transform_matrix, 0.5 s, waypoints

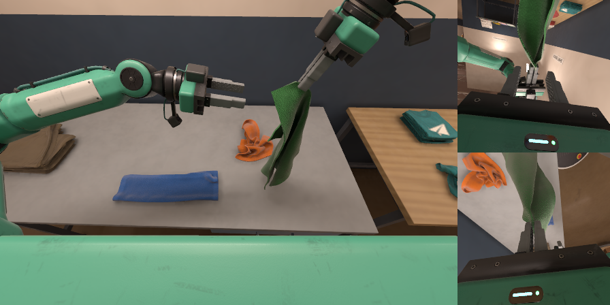R 463 -164 1326, -1 37 -93, -98 16 8, 4. L 454 -23 1301, 0 -98 -17, 100 0 -1, 45. Base. Head 0 54. Camera 128 0 1538, 58 0 -81, 0 -100 0
right matrix: -0.175 -0.985 -0.012 0.463 -0.915 0.158 0.372 -0.164 -0.364 0.076 -0.928 1.326; gripper: 0.004
left matrix: -0.013 1.000 -0.004 0.454 0.174 -0.001 -0.985 -0.023 -0.985 -0.014 -0.174 1.301; gripper: 0.045
base: 0.000 0.000 0.000
head: 0.000 0.948

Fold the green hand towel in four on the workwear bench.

right matrix: -0.172 -0.985 -0.013 0.463 -0.915 0.155 0.371 -0.163 -0.364 0.075 -0.928 1.326; gripper: 0.000
left matrix: -0.010 1.000 -0.011 0.454 0.172 -0.009 -0.985 -0.048 -0.985 -0.012 -0.172 1.298; gripper: 0.036
